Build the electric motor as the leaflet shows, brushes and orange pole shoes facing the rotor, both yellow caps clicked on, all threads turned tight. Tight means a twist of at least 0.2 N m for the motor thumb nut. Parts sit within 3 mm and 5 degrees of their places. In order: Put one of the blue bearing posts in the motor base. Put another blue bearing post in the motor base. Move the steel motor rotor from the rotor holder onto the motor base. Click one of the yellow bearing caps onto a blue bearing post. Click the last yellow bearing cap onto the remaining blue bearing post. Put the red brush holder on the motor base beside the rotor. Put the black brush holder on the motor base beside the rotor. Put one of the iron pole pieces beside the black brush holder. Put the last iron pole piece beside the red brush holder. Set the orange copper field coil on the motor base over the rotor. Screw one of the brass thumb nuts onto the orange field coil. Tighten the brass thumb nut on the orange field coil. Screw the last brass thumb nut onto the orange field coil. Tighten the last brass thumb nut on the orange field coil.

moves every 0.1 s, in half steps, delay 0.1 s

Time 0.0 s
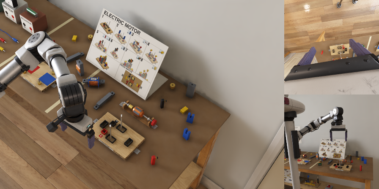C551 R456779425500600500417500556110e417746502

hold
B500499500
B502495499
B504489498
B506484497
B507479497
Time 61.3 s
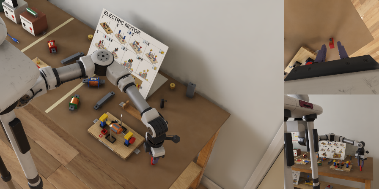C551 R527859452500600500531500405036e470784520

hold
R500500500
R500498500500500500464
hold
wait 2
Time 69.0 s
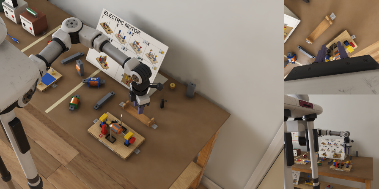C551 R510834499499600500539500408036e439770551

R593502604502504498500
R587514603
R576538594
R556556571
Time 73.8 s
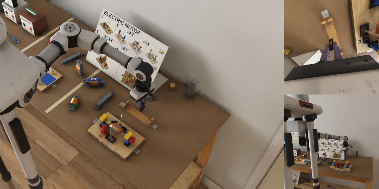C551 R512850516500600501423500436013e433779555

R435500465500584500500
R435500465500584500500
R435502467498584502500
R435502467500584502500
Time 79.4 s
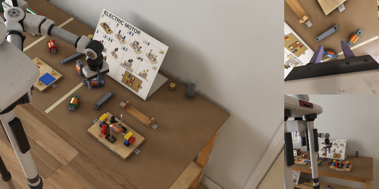C551 R461840536501600500416500446058e374767562

R453500584500418500500
R453500584500418500500
R453500586500418500500
R453500586500418500500
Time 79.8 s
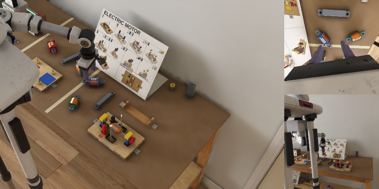C551 R450840555501600500467500405058e361766558

R453500584500418500500
R455500582500418500500
R457500580500422500500
R465500565500436500500
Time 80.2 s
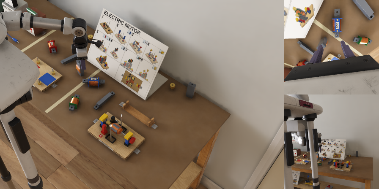C551 R440840572501600500525499403058e353766555

R474500546502454500500
R486500525502476500500
hold
hold
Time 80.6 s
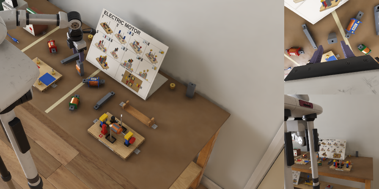C551 R434840582501600500557500418058e350765553

R500500500500500502500
hold
hold
R502518496
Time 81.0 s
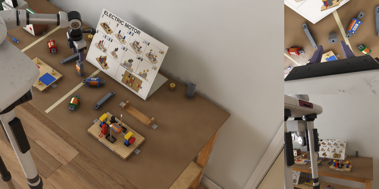C551 R434840583500600500557500418058e351765553

R505540492
R505554492
R504554496
R502550500
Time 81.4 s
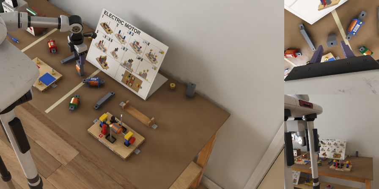C551 R435845581500600500557500418058e352768554

R500546500
R500530500
hold
hold
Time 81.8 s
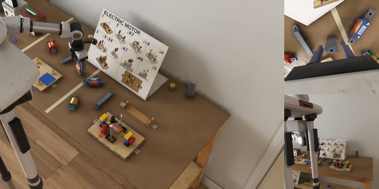C551 R435855581500600500557500418058e352773555

R500500500500500500460
R500500500500500500460
R500500500500500500460
hold
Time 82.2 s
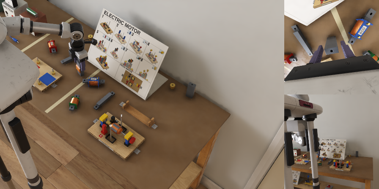C551 R435856581500600500557500418054e353773555

R500500500500500500460
R500500500500500500490
R500498502500500500490
R500488502500500500490
R500472500
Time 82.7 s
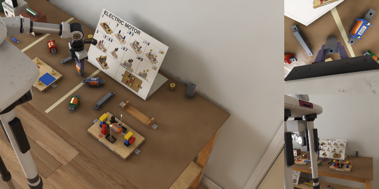C551 R435856581500600500557500418036e352773555

R500460500
R500456500
R500470500
hold
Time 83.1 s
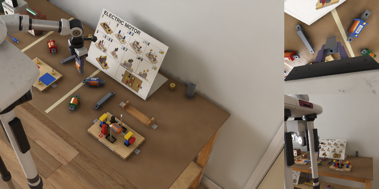C551 R435850581500600500557500418036e352770554

hold
hold
hold
R500472500e500494498
R502444498
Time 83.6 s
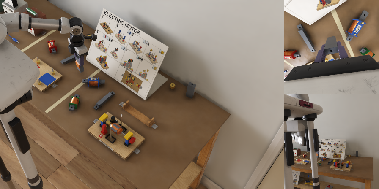C551 R435848581500600500557500418036e352769554

R505412490
R512394479500498500500
R526394458500496500500
R541406434500494500500
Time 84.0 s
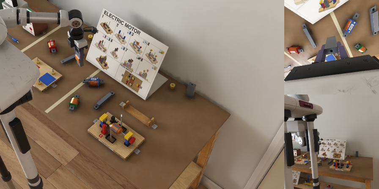C551 R436833579500600500557500418036e351762553

R553430413500492502500
R560450403500492500500
R565470394500492500500
R565482392500490500500
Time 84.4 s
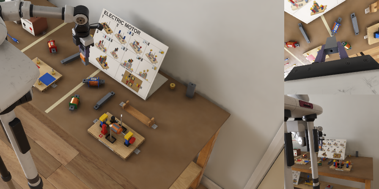C551 R446818564500600500562500421036e358752553

R567492390498490500500e572506526
R567496392498490498500e581522529
R567498392500490498500e590510522
R565496392500490500500e599484510
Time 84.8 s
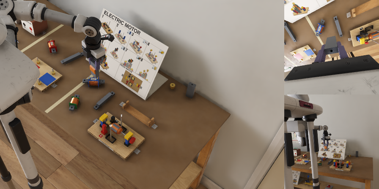C551 R459816545499600500566500425036e372751558

R565496390500490500500e609492507
R565498390500490500500e615514508
R567500390500490498500e620514500
R567500392498490498500e621498484
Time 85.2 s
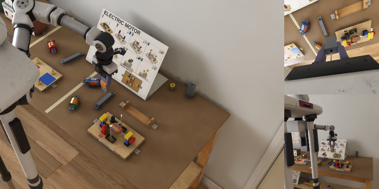C551 R472816523499600500571501430036e394751560

R563502394498490500500
R558504403500492500500
R544512426500494498500
R528514453500496498500
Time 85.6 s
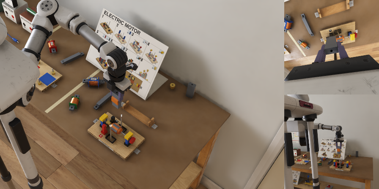C551 R487817499499600500577501436036e418749555

R512510479
hold
R500498500
hold
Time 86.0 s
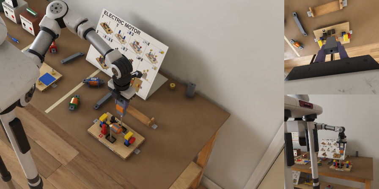C551 R491820493500600500578500437036e426750553

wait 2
R500498502
R500500502
R500502502
R502502502
R502502502
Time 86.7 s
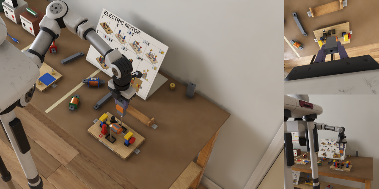C551 R491820493500600500578500437036e425750553

R500504502
R500506500
R500508500
R500506498
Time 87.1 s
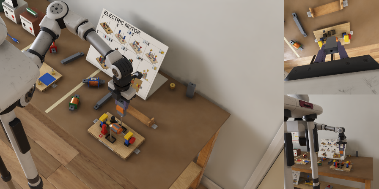C551 R492822494500600500578500437036e426751553

R498508500
R498512500
R500498500
hold
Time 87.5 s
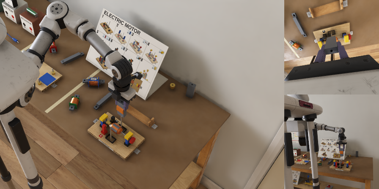C551 R492822493500600500578500437036e426751553

hold
hold
hold
hold
